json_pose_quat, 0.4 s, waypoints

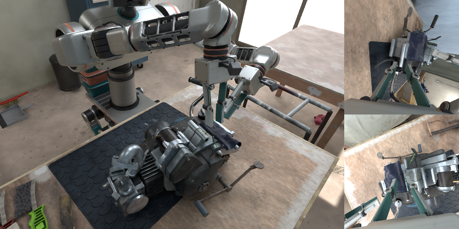R 826 -177 225, 24 -11 -96, -21 -98 6, 28. L 783 -26 143, 3 -85 -52, -11 -52 85, 31. Camera 1092 -624 654, -54 55 -64, 69 72 3
{"right": {"position": [0.826, -0.177, 0.225], "rotation": [0.041, 0.986, -0.101, 0.126], "gripper": 0.028}, "left": {"position": [0.783, -0.026, 0.143], "rotation": [0.488, 0.871, -0.041, 0.041], "gripper": 0.031}}

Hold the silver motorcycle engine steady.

{"right": {"position": [0.827, -0.178, 0.217], "rotation": [0.040, 0.987, -0.101, 0.123]}, "left": {"position": [0.782, -0.032, 0.138]}}
